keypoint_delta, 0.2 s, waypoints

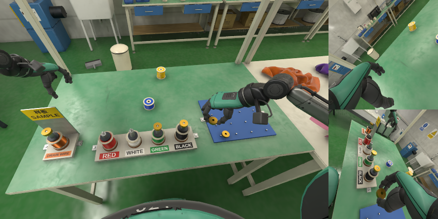R 183 429 301, 1 100 0, -88 1 48, 24, tips 15 27 124, 24 65 126, 6 66 126, -10 41 56, -22 41 51. L -416 400 438, 0 100 1, -16 1 -99, 74, tips 15 -2 125, 23 -91 125, 7 -91 125, -10 -40 66, -22 -39 59. Base. Head -8 49. Camera 569, 0 78 63, 100 -1 0

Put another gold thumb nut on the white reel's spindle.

R459492498487501511508500488t501518495i499492498m500490496r500501500l500500499 L500500500500500504499500496t500499500i500500500m500500500r500500500l500500500 B500500500 E499500
